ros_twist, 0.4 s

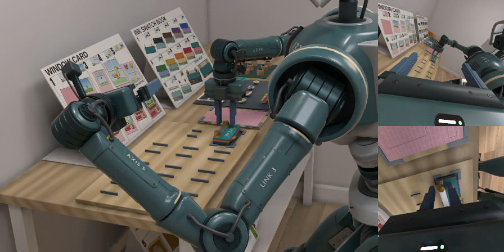R 384 -222 51, 0 0 -100, -100 2 0, 30. L 390 317 311, 8 -99 -7, -94 -10 33, 110. Base. Camera -123 1216 652, 37 -85 -37, -92 -38 -5

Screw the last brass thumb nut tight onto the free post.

right_twist: {linear: {x: 0.000, y: 0.000, z: 0.002}, angular: {x: 0.00, y: 0.00, z: 0.99}}
right_gripper: {position: 0.026}
left_twist: {linear: {x: 0.000, y: 0.000, z: 0.000}, angular: {x: 0.00, y: 0.00, z: 0.00}}
left_gripper: {position: 0.110}
cmd_vel: {linear: {x: 0.000, y: 0.000}, angular: {z: 0.000}}
